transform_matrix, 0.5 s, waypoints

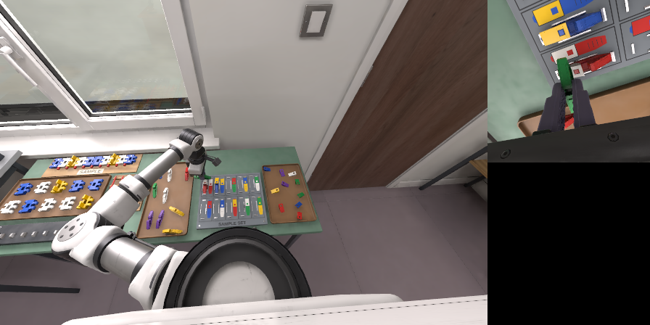R 681 151 67, 0 2 -100, -99 12 0, 10. Base. Camera 244 -5 720, 61 -4 -79, -6 -100 0
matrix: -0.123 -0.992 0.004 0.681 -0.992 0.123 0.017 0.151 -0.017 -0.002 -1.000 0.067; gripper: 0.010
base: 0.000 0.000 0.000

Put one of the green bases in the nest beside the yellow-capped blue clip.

matrix: -0.940 -0.342 0.007 0.661 -0.342 0.940 0.017 0.066 -0.012 0.014 -1.000 0.066; gripper: 0.000
